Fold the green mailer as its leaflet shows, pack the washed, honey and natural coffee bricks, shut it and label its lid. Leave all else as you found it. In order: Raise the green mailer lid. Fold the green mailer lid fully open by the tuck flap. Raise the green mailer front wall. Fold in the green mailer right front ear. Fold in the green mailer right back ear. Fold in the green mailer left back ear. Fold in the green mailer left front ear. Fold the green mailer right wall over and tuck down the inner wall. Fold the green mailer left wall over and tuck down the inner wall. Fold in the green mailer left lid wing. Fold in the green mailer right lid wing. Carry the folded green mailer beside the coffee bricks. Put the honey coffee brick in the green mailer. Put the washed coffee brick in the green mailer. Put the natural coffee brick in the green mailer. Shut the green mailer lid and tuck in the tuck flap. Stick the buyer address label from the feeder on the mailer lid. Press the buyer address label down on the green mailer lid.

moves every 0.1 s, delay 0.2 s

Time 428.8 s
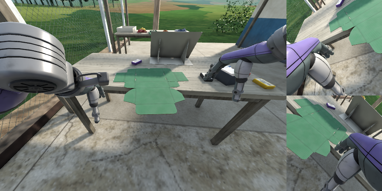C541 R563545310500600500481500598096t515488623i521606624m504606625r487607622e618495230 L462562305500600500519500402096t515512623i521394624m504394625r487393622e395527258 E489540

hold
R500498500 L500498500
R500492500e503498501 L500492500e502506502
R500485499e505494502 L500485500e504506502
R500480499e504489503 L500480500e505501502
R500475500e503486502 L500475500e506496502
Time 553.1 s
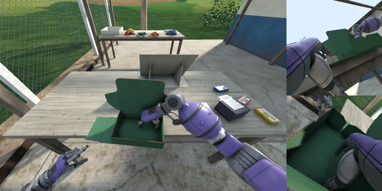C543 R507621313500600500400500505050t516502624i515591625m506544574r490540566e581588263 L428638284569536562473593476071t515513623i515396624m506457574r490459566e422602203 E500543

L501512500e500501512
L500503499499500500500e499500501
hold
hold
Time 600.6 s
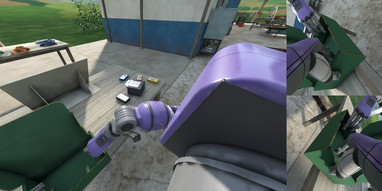C542 R453615289466588531433500426017t515538623i520584629m503557626r488573621e553586314 L414615245465588531433499426021t515463623i521410628m504443625r487426622e425574142 E446541

Rr500501500 Lr500504499
hold
Lm501512495r500499500
hold
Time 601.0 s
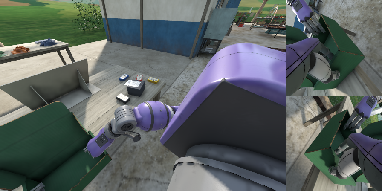C542 R453615289466589531433501426017t515538623i520583629m503557625r488572621e553586314 L414615245465588531433499426017t515462623i520417629m504443625r487428621e425574142 E446541

Rr500499500
Li500501500r500501500
Rm502487493 Lr500503500
hold
Rr500501500 Lr500499500
Rt503522491 Lr500497500
hold
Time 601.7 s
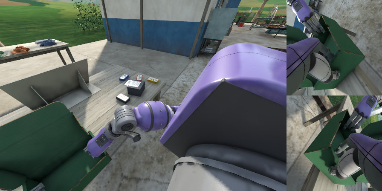C542 R453615289466589531433500426017t515538623i520583629m504557625r488572621e553586314 L414615245465588531433499426017t515462623i520418629m504443625r487430621e425574142 E446541

Rr500499500 Lr500501500
Lm500513494r500503500
Rt503522490m500486493r500497500
Rr500499500 Lr500499500
Lr500497500
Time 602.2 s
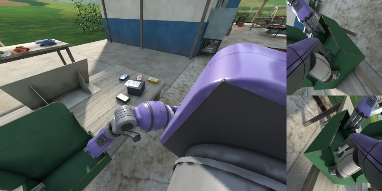C542 R453615289466589531433500426017t516538623i520583629m504557625r488572621e553586314 L414615245465588531433499426017t515462623i520418629m504443625r487428621e425574142 E446541

R499500499500500501500r500503501 Lm502513494
Lr500501500
Lt503477490r500503500
Rr500500499
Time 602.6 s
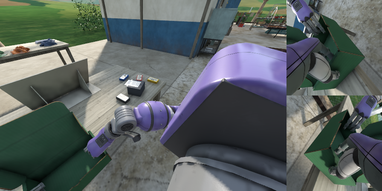C542 R453615289465588531433500425017t515538623i520583629m502557625r487571621e553586314 L414615245465588531433499426017t515462623i520418629m503443625r487427621e425574142 E446541

Lr500499500
Rr500498499
Rm503486493r500497500
hold
Lr500502500
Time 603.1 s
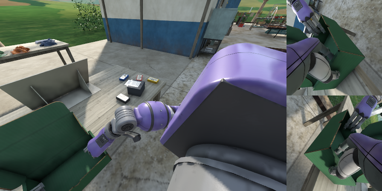C542 R453615289465588532433500425017t515538623i520583629m502557625r487572621e553586314 L414615245465588531433499426017t515462623i520418629m503443625r487428621e425574142 E446541

R499499498m500485493r500503501
hold
Lm501514493r500498500
hold
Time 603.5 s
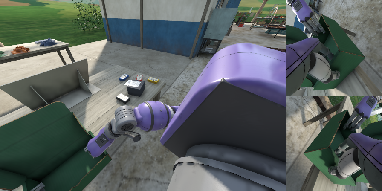C542 R453615289465588532433500425017t516538623i520583629m504557625r487570621e553586314 L414615245465588531433499426017t515462623i520418629m503443625r487429621e425574142 E446541

Rt503515495m503490495 Lt502485494m501509496r500498500
Rt501504499m501498499r500499500 Lt501496499m502502499r500501500
Rt500499500i500501500m500501500r501500500 Lt501501500i500499500m501499500
Rt500499500i500502500m499502500r500501500 Lt500501500i500498500m501498500r500501500
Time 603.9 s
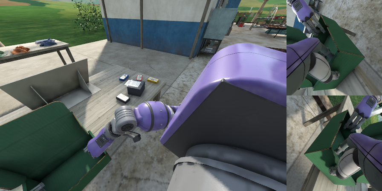C542 R453615289465588532433500425017t514537623i520583629m501556625r487573622e553586314 L414615245465588531433499426017t514462623i520418629m502443625r487427621e425574142 E446541

Rt500499500i500503500m499502500r500502500 Lt500501499i500497500m500498500r500498500
Ri500501500m500502500 Lm500498500r500498500
Rt500500499i500499500m500502500 Lt500500499i500501500r500499500
Rt501501499i500497500 Li500503500m500499500
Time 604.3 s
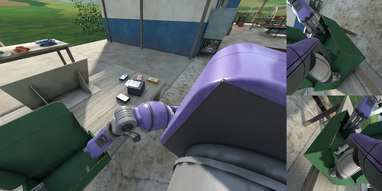C542 R453615288465588531433500426023t514534624i520585629m501558625r487575622e553586314 L414615246465588531433500426022t514466624i520416629m503442625r487428621e425574142 E446541

Ri500496499 Li500504500
Rt501502499i500496499 Lt501498500i500504499
Ri500496499 Li500504499
Ri500497499 Li500504499
Ri500496499 Lt500497500i500504499
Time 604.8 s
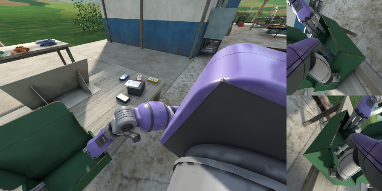C542 R453615288465588531433500426021t514533623i520581628m501559625r487576622e553586314 L414615246465588531433500426022t514467623i520419629m503440625r487427621e425574142 E446541

Rt500502500i500496499 Li500504499
Ri500496499 Li500504498
Ri500496499 Lt500497499i500504499
Rt499503499i500496499 Li500504499
Ri500496499 Li500504499
Ri500495499 Li500504499
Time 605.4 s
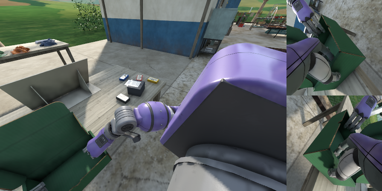C542 R453615288465588531433500426018t515533624i520573626m501559625r487576622e553586314 L414615246465588531433500426017t515466624i520428626m503440625r487427621e425574142 E446541

Rt500504499i500495499 Li500504499
Ri500495499 Li500504499
Ri500496499 Li500505499
Rt501497501i501499501m503496500r501495499 Lt500502500i501501500m501503500r500503500
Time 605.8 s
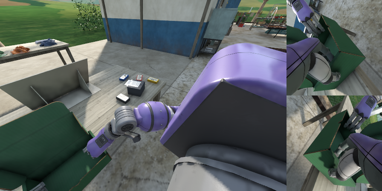C542 R453615288465588531433500426014t514533623i520567625m501559625r487576622e553586314 L414615246465588531433500426015t515466624i520433625m503440625r487427621e425574142 E446541

Rt501495501i501498501m503494500r501494499 Lt500503501i501501501m501505500r500504500
Ri501498501r501494500 Li501501501r500504500
Ri500495500m501494500r500495500 Lt500502501i500502501m500505500r500504500
Ri500494500m500500499r500495500 Li500504500m500500499r500504500
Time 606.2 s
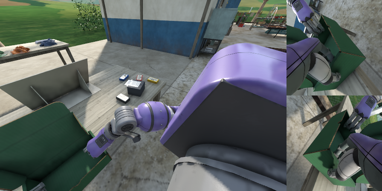C542 R453615288465588531433500426014t515531624i521564626m504555626r487571621e553586314 L414615246465588531433500426014t515468624i521435625m504443625r487430621e425574142 E446541

Ri500494500m500500499r500495500 Li500505500m500499500r500504500
Ri500494500r500495500 Li500505500r500504500
Ri500494500r500495500 Li500505500r500504500
Ri500494500r500495500 Li500505500m500501500r500504500
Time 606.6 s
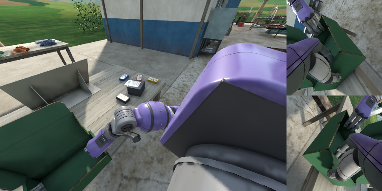C542 R453615288465588531433500426012t515529624i521558626m504555625r488565622e553587314 L414615246465588531433500426013t515469625i521440625m504443625r487435621e425575142 E446541

Rt501507499i500496498m500498499r500493500 Li500505500r500504500
Rt502518495i499491495m500495498r500488500 Lt501495499i500502499m500502499r500507500
Rt503528489i498485492m501492496 Lt502485496i500507497m500504498r500510500
Rt503527489i498484492m501491496 Lt503475491i499512494m500507497
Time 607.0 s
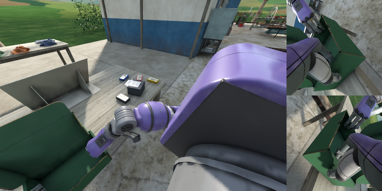C542 R453615288465588531433500426008t515531624i521554626m504555625r488558622e553586314 L414615246465588531433500426011t515469625i521443626m504443626r487439621e425574142 E446541

Ri499483492m501490495r501494497 Lt503471487i499517493m501509496
Rt503526489r501492497 Li499516493r501506497
Rm500491496 Li499516493m501509496r501507497
Rt502527488i496485493r501494497
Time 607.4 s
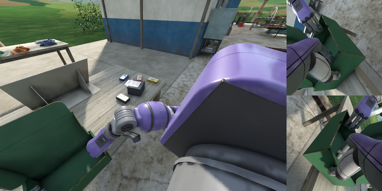C542 R453615288465588531433500425004t516534624i521553625m505553625r487553623e553586314 L414615246465588531433500426004t515464624i521445625m504445625r487445623e425574142 E446541

Rt502528488r502494497 Lr501506497
hold
R500499501 L499499500
R500496501 L499496500
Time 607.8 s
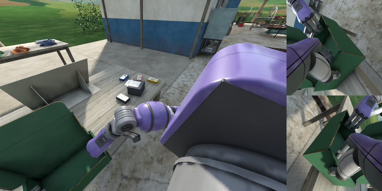C542 R453615288465588531433500425004t515534624i518552624m504553625r487553623e553586314 L414615246465588531433500426004t515464624i521445625m505445625r487445622e425575142 E446541

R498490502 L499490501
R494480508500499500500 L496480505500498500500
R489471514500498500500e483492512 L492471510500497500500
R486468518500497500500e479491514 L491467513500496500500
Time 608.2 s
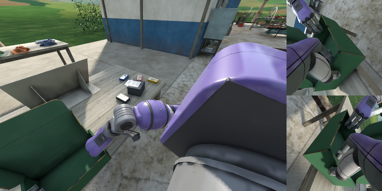C542 R452612289465588531434500425004t515534624i517552624m504553625r488553623e552586315 L414612246465589531433500426004t515464624i521445625m505445625r487445622e424574143 E446541

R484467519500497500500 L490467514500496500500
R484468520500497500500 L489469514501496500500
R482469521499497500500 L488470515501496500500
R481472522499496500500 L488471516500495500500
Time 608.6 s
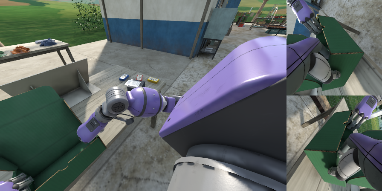C542 R446598296464588530438500422004t515534624i517552624m504553625r488553622e544582320 L410598251464588529437500423004t515464624i521445625m505445625r487445622e419573149 E446541

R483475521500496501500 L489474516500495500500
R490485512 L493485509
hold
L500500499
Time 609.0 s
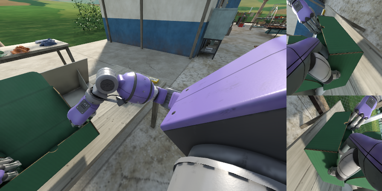C542 R439587305461588527442500418004t515534624i517552624m504553625r488553622e534576325 L406587258462588527441500419004t515464624i521445625m505445625r487445622e414572159 E446541

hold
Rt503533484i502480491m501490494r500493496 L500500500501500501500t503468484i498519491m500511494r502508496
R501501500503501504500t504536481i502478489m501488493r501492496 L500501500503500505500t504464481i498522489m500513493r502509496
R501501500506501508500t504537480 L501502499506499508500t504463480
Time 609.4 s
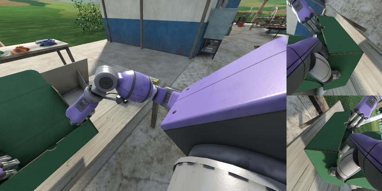C542 R439587305461588527442500418004t515534624i517552624m504553625r488553622e533576326 L405587258462588527441500419004t515464624i521445625m505445625r487445622e413571160 E446541

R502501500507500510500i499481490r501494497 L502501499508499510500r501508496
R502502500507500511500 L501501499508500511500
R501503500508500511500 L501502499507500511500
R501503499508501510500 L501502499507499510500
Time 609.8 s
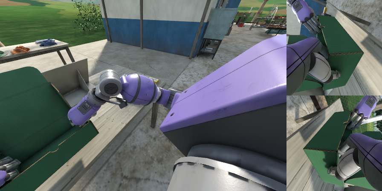C542 R439587305452581534442500418003t516534623i520552625m504553625r487552622e537577325 L405587258452581534442500419003t515464624i521446625m503445625r488445622e416572156 E446541

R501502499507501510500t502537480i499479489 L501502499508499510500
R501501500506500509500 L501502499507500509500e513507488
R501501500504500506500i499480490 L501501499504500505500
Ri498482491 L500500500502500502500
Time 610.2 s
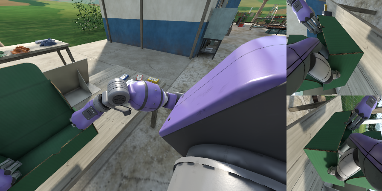C542 R439588305441569542442500418003t516534623i521552625m504553625r487552622e545579322 L405588258441569542442500419003t515464624i521446625m503445625r488445621e420574150 E446541

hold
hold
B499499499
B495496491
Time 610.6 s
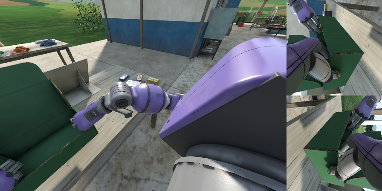C542 R439588305438565544442500418003t516534623i521552625m504553625r487552622e548580321 L405588258439565544441500419003t515464624i521446625m503445625r488445621e422576148 E446541

B488490478
B480482462
L503499500 B473476449
B468472439
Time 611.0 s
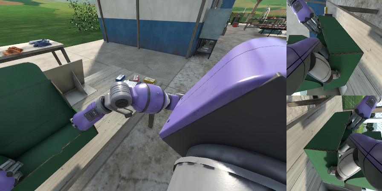C542 R439588305439566544442500418003t516534623i521552625m504553625r487552622e545580322 L405588258439566544441500419003t515464624i521446625m503445625r488445621e422576147 E446541

B465470434
B462468430
B463469431
B466471437
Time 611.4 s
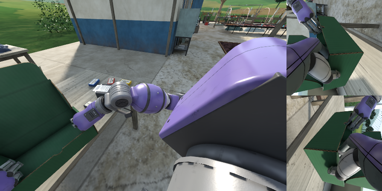C542 R439588305438566544442500418003t516534623i521552625m504553625r487552622e542580321 L405588258439566544441500419003t515464624i521446625m503445625r488445621e421576145 E446541

B471475444
B476479454
B484485468
B492492484
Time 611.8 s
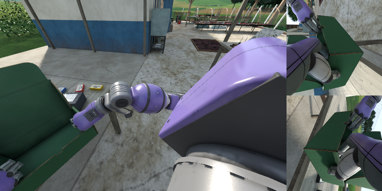C542 R439588305438565543443500418003t516534623i521552625m504553625r487552622e543580321 L405588258438566544442499419003t515464624i521446625m503445625r488445621e421576146 E445541

hold
Rt501537481m501487493r502493496
hold
hold
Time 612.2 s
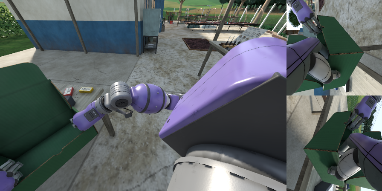C542 R439588305438565544442500418003t516534623i521552625m505553625r487552622e548580321 L405588258439566544442499419003t515464624i521446625m503445625r488445621e422576148 E445541

Rt501537480m496485490r501494497
hold
hold
R500500500m499486492 L500500500500500500500
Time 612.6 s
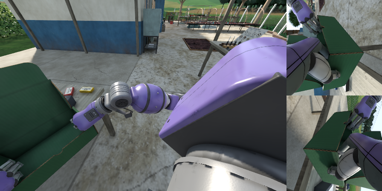C542 R439588305438565544442500418003t516534623i521552625m507552624r488552621e547580321 L405588258439566544441500419003t515464624i521446625m503445625r488445621e422576148 E445541

B504498496
Rm500487493 B511495489
Rm502489494 B518490480
B525486473
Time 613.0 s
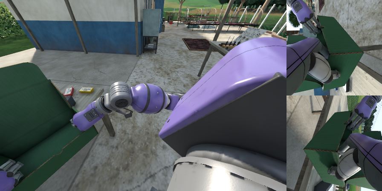C542 R439588305438565544442500418003t515534623i521552625m503552624r488552621e547580321 L405588258439565544441499419003t515464624i521446625m503445625r488445621e422576148 E445541

B531483466
Rm500487493 B538479459
B543476453
B547473448
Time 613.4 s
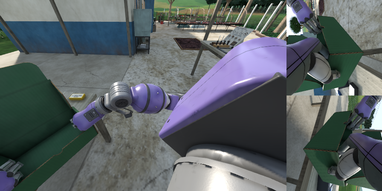C542 R439588305438565544442500418003t516534623i521552625m505553625r488552621e546580320 L405588258439566544441499419003t515464624i521446625m503445625r488445621e424576145 E445541

Rm504490495 B552470443
B555468440
B558465436
Rt501537480m501487492 B560464433
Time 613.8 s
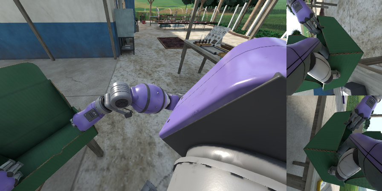C542 R439588305438565544442500418003t516534623i521552625m503553625r488552621e546580319 L405588258439566544441499419003t515464624i521446625m503445625r488445621e425576144 E446541

B561463432
B562463431
B562463430
B562463430
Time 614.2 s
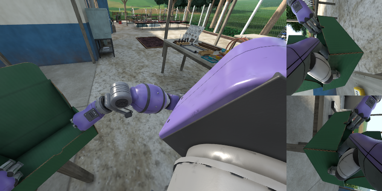C542 R439588305438565544442500418003t516534623i521552625m505553624r488552621e547580318 L405588258439566544441499419003t515464624i521446625m503445625r488445621e425576143 E446541

B560464433
B559465435
B555468440
B552470443
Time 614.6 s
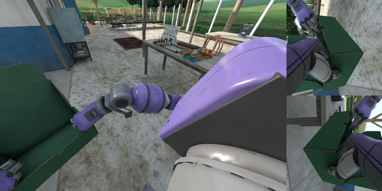C542 R439588305438566544442500418003t516534623i521552625m505553624r488552621e547580318 L405588258439566544441499419003t515464624i521446625m503445625r488445621e425576143 E446541

B546474449
B541476454
B536479460
B530483467
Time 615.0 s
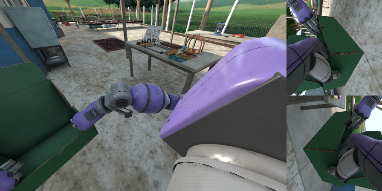C542 R439588305438566544442500418003t516534623i521552625m505553624r488552621e547580319 L405588258439566544441499419003t515464624i521446625m503445625r488445621e424576144 E446541

B523488475
B517491482
B510495489
hold
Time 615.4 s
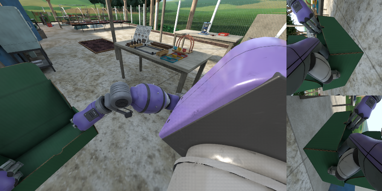C542 R439588305438566544442500418003t516534623i521552625m505553624r488552621e547580320 L405588258439566544441499419003t515464624i521446625m503445625r488445621e423576147 E446541

B502499502
Lt505463480m502513493r501508496 B505498507
B510496510
B514494513
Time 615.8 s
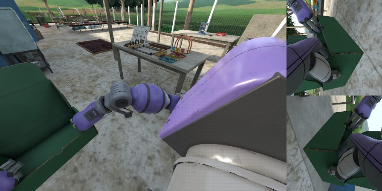C542 R439588305438565544442500418003t516534623i521552625m505553624r488552621e547580321 L405588258439566544441499419003t515464624i521446625m503445625r488445621e421576149 E445541

B517493516
Lm498512494 B520492520
B523490524
B527489527
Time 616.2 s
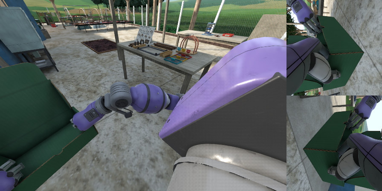C542 R439588305438565544442500418003t516534623i521552625m505553624r488552621e549580320 L405588258439566544441499419003t516464624i521446625m507445625r488445621e422576148 E445541

B529488530
Lm501513493 B532487533
B536486537
B540485539
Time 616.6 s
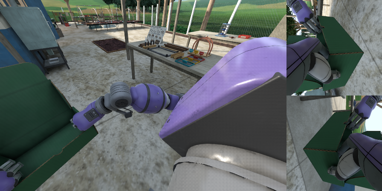C542 R439588305438565544442500418003t516534623i521552625m505553624r488552621e550580319 L405588258439566544441499419003t515464624i521446625m504445625r487445621e422576148 E445541

B542483542
B544482544
B547482548
B550481551
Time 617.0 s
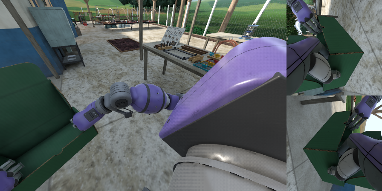C542 R439588305438566544442500418003t516534623i521552625m505553624r488552621e550580318 L405588258439566544441499419003t516464624i521446625m506445625r487445621e422576148 E446541

B553480554
B556479556
B557479556
B559478559
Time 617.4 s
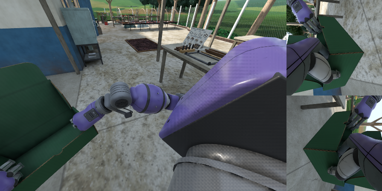C542 R439588305438566544442500418003t516534623i521552625m505553624r488552621e551580318 L405588258439566544441499419003t516464624i521446625m506445625r487445621e422576147 E445541

B562477562
B563477564
B566476567
B567475568
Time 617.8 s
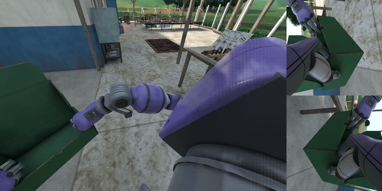C542 R439588305438565544442500418003t516534623i521552625m505553624r488552621e551580317 L405588258439566544441499419003t516464624i521446625m506445625r487445621e422576148 E445541

B568475567
B569475569
B571474571
B571474571
